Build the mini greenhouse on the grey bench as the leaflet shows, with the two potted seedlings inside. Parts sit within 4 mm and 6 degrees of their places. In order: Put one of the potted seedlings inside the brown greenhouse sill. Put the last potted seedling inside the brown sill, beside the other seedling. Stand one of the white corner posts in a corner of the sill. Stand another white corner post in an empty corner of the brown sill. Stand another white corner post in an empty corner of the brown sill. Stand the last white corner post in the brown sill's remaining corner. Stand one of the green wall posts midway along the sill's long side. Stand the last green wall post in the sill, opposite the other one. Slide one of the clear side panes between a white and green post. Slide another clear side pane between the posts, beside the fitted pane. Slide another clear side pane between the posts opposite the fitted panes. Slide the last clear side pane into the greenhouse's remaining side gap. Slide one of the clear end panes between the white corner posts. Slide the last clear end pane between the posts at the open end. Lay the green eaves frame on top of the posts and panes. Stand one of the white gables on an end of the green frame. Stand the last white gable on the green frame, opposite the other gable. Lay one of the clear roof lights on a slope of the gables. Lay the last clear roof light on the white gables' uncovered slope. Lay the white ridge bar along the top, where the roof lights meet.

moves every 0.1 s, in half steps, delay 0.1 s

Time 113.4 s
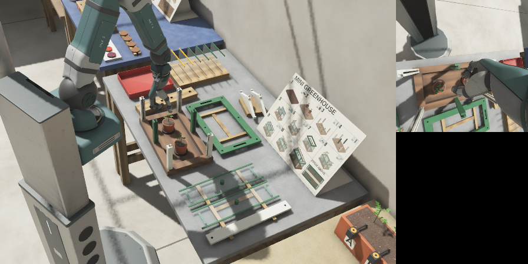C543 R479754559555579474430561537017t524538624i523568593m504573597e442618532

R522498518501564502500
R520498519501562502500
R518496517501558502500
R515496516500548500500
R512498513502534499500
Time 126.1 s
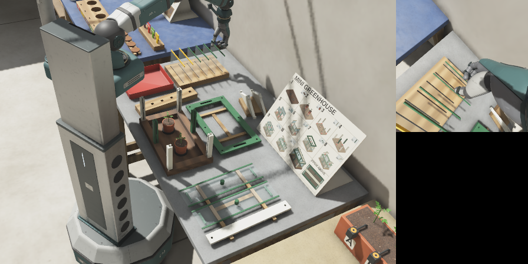C543 R527768704447580471570560539009t516541624i523564595m505566599e480672646

R510516505
R510528505
R506542505t500501500
R503552501
R500552500
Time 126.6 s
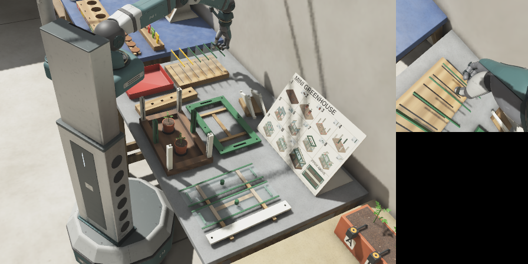C543 R529773705447580471570561539009t516541624i523564595m505566599e482680647

R500546500
R497534499
R496520499
R495508497
R495502497
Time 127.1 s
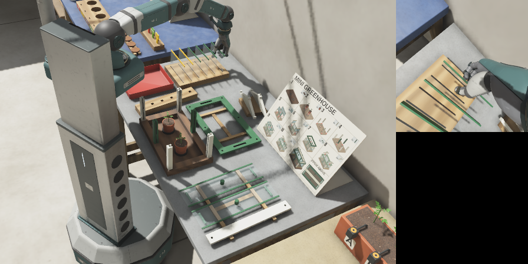C543 R529784705447580471570561539008t516542624i523564595m505566599e482688648

Rt500499500
hold
hold
Rt500500499
Rt503515494
